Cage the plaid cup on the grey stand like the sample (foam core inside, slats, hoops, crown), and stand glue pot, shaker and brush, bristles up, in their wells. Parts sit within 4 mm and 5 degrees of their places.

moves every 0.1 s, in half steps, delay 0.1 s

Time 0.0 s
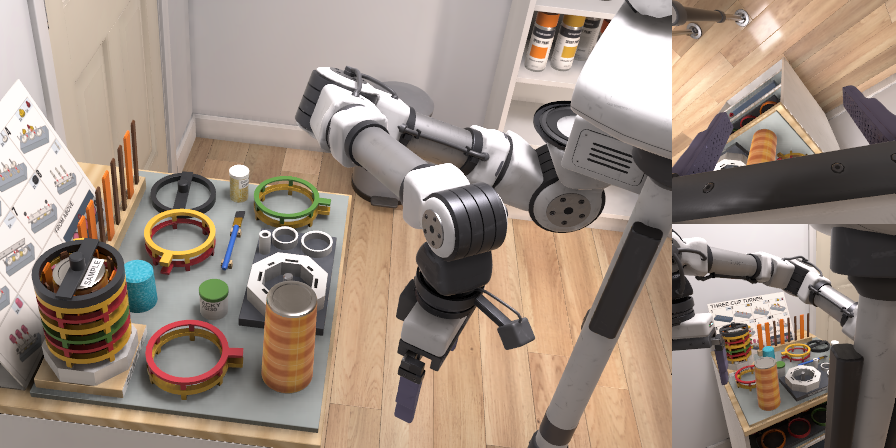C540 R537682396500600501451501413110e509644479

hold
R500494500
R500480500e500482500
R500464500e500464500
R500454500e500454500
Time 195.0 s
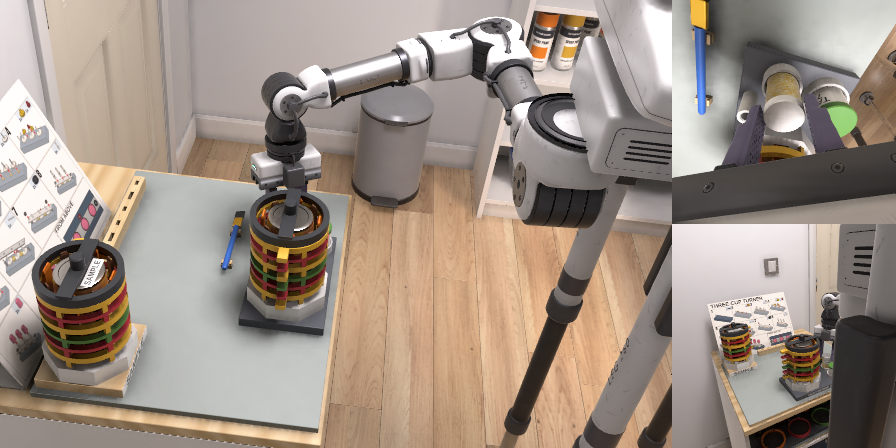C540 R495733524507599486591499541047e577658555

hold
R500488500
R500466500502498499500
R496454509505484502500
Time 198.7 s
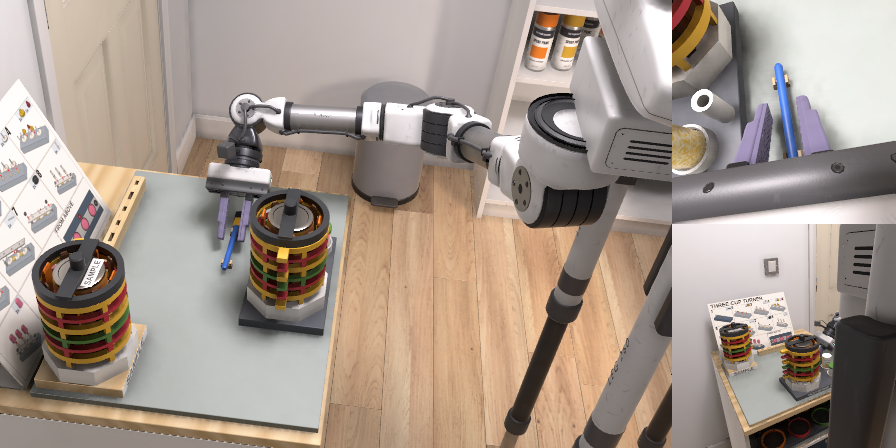C540 R470746520494566425400501509026e562694546

hold
R500500500
hold
hold
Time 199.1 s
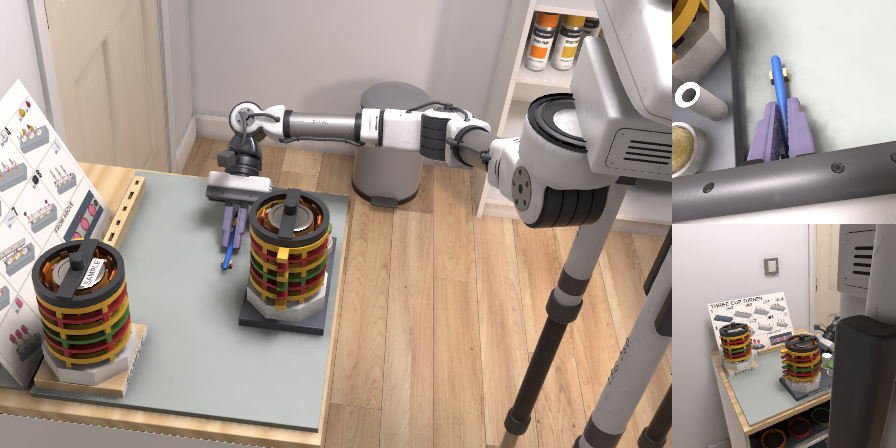C540 R470749520494566425400501509009e562695545

R500496500
R500474500
R500448500504504500500
R501428502516520496500
R502424504526538494500
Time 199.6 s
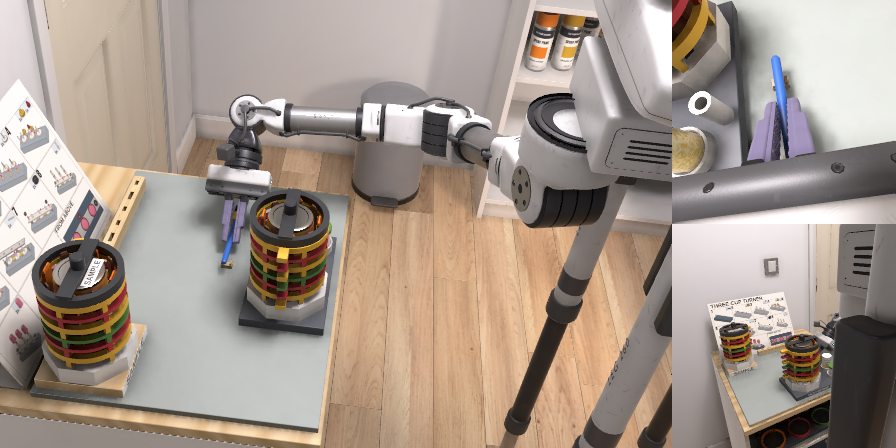C540 R470743520493567426401501510009e563693547

R505436504536550491500
R506454504540556486500
R509466504539560480500
R512474505536560475500e505408513
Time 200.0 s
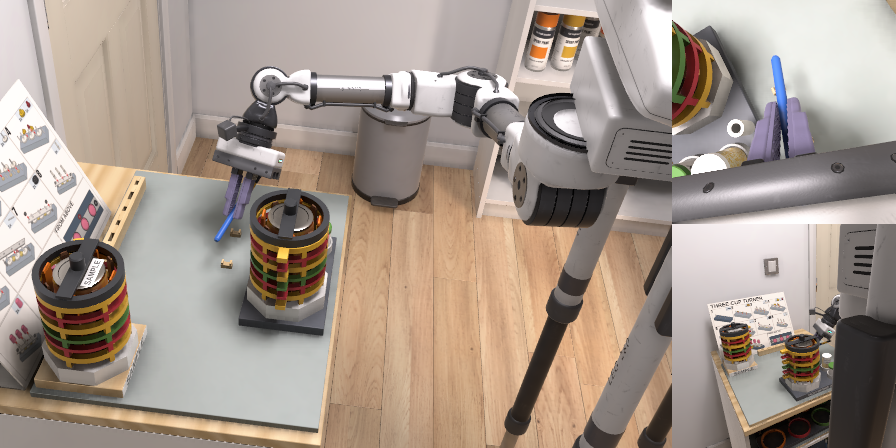C540 R471730521477584450410501543009e575679553

R514478506532560470500
R515480503530560467500
R518482504528560463500
R519484502525560460500
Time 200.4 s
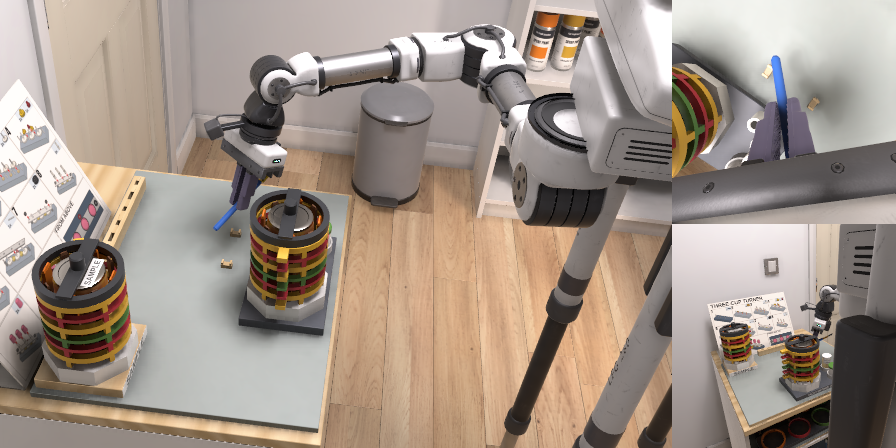C540 R474725522482597483437501577009e572659555

R521484501519562459500
R521484498514562457500
R524484494509560455500
R523484493504560455500
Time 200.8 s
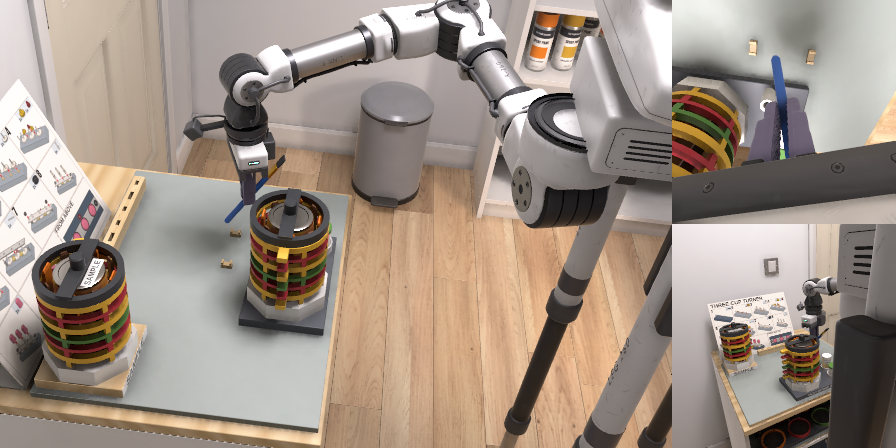C540 R478721523509600501477501597009e558646550

R521484489500560455500
R520484487494560454500
R521488485488558454500
R519494484485556458500e471514488
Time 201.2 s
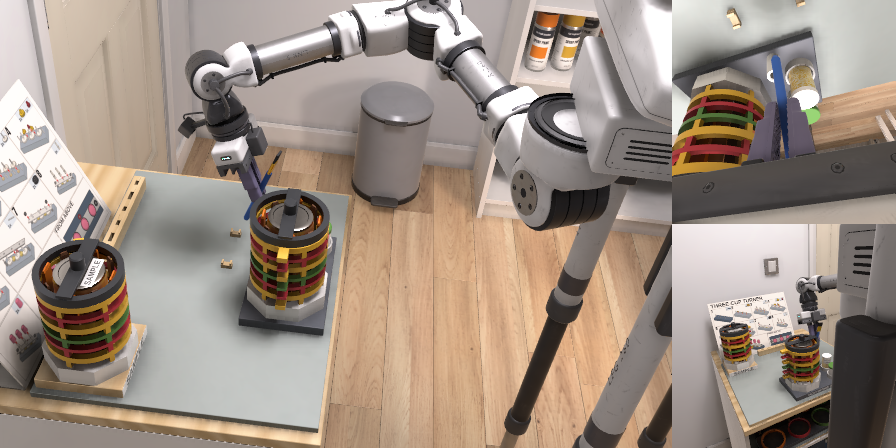C540 R483718521540591491522500598009e547645545

R514506484485548465500e480516492
R510516488487538475500e493524499
R505516493493522486500
hold
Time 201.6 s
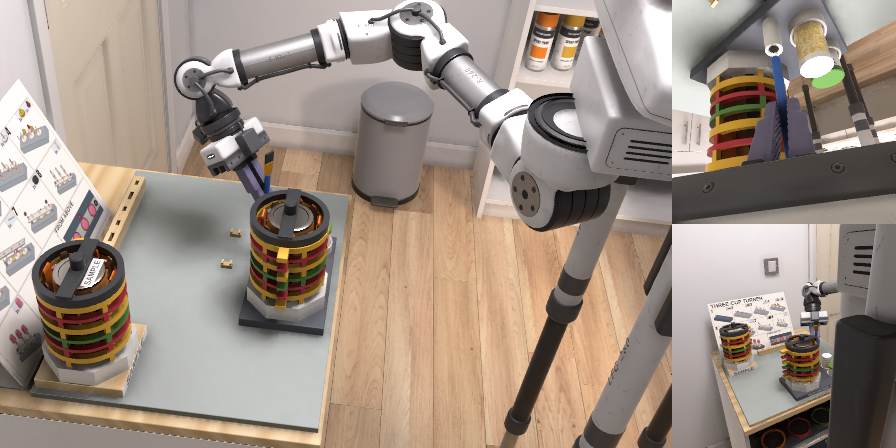C540 R486718517554577465555499584009e542649544

hold
hold
R501502502
R500506500
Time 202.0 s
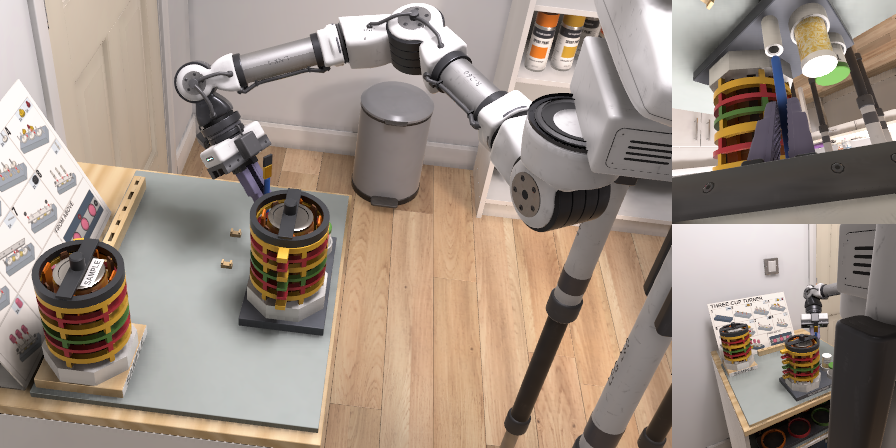C540 R486719517554575463558499582009e542650544

R500510500
R500510500
R500510500
R500510500
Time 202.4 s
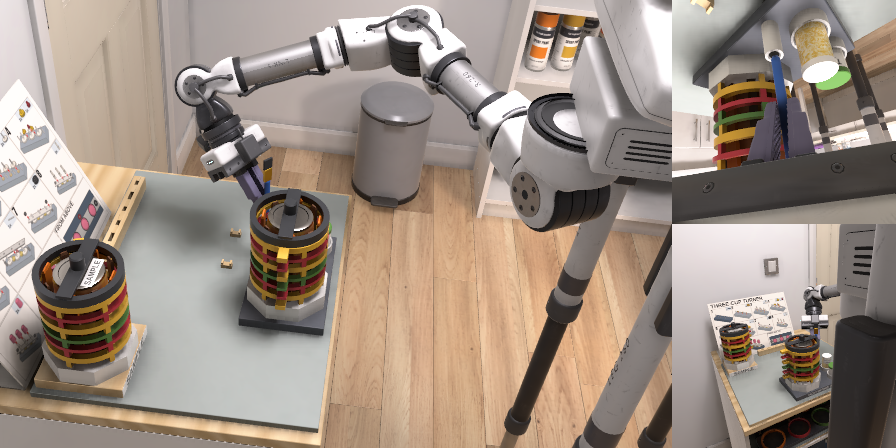C540 R487721517554575463558499582009e542651544

R500512500
R500512500
R500512500
R500512500
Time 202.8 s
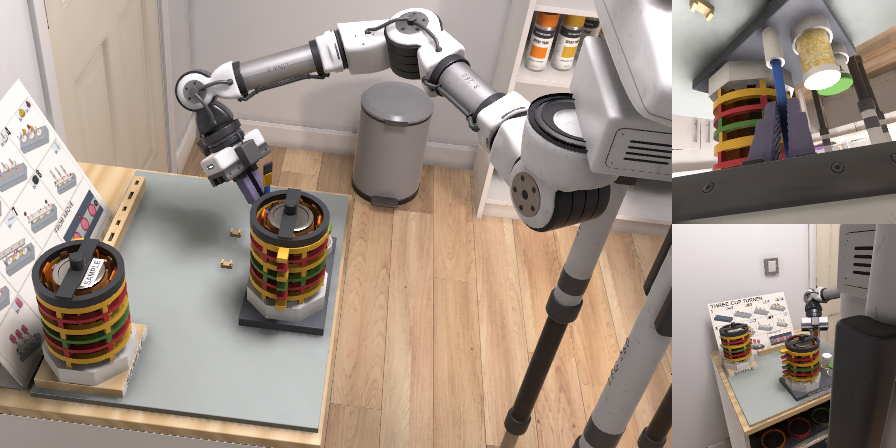C540 R487723517554575463558499582009e542652544

R500512500
R500510500
R500510500
R500510500
